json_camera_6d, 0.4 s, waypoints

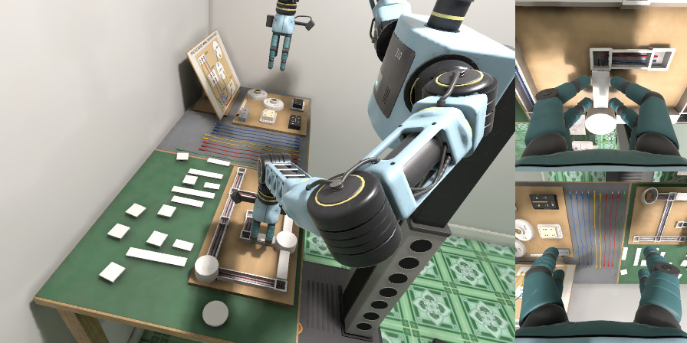R 68 -364 957, -10 78 61, -15 60 -79, 112, tips 19 -66 131, 19 66 131, -19 66 131, -19 -66 131. L 13 166 790, -11 78 61, 17 -59 79, 25, tips 18 20 129, 19 -22 131, -19 -22 130, -19 20 130. Base. Camera 658, 10 -78 -62
{"right": {"position": [0.068, -0.364, 0.957], "rotation": [0.983, 0.175, -0.058, -0.153, 0.598, -0.787], "gripper": 0.112, "thumb": [0.019, -0.066, 0.131], "index": [0.019, 0.066, 0.131], "middle": [-0.019, 0.066, 0.131], "ring": [-0.019, -0.066, 0.131]}, "left": {"position": [0.013, 0.166, 0.790], "rotation": [-0.979, -0.190, 0.070, 0.171, -0.594, 0.786], "gripper": 0.025, "thumb": [0.018, 0.020, 0.129], "index": [0.019, -0.022, 0.131], "middle": [-0.019, -0.022, 0.130], "ring": [-0.019, 0.020, 0.130]}, "base": [0.000, 0.000, 0.000]}

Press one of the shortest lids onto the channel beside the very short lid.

{"right": {"position": [0.069, -0.363, 0.956], "rotation": [0.983, 0.175, -0.058, -0.153, 0.598, -0.787], "gripper": 0.112, "thumb": [0.019, -0.066, 0.131], "index": [0.019, 0.066, 0.131], "middle": [-0.019, 0.066, 0.131], "ring": [-0.019, -0.066, 0.131]}, "left": {"position": [-0.027, 0.141, 0.763], "rotation": [-0.977, -0.199, 0.082, 0.186, -0.591, 0.785], "gripper": 0.030, "thumb": [0.018, 0.022, 0.131], "index": [0.019, -0.023, 0.131], "middle": [-0.019, -0.023, 0.131], "ring": [-0.019, 0.023, 0.131]}, "base": [0.000, 0.000, 0.000]}
